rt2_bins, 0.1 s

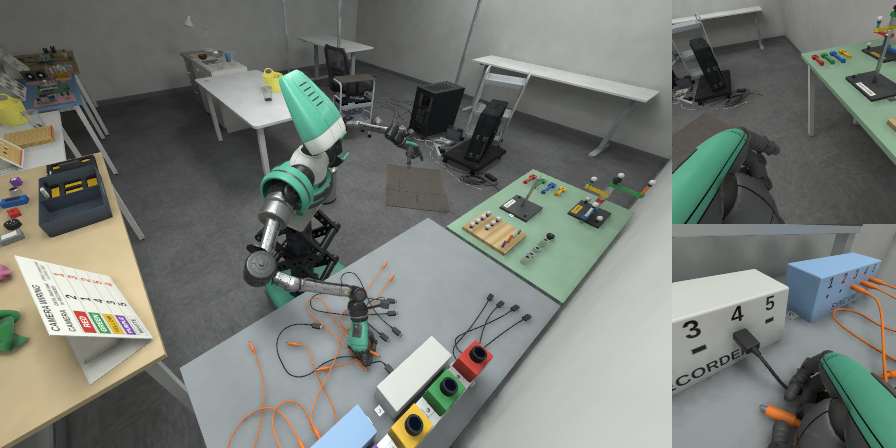R 516 -494 778, 49 -1 -87, -1 -100 1, 12, tips 17 28 106, 17 66 108, 6 44 74, -10 40 66, -21 39 60. L 442 471 992, 45 -21 -87, -44 -90 -1, 72, tips 15 12 123, 15 -106 124, 6 -43 75, -10 -40 66, -21 -39 60. Base. Camera 529 -919 1748, -26 69 -68, 93 38 2

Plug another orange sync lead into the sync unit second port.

0 128 128 128 128 128 128 224 128 128 128 128 128 128 128 128 128 128 128 128 128 128 128 128 128 128 128 128 128 66 128 128 128 128 128 128 128 128 128 128 128 128 128 128 128 128 128 128
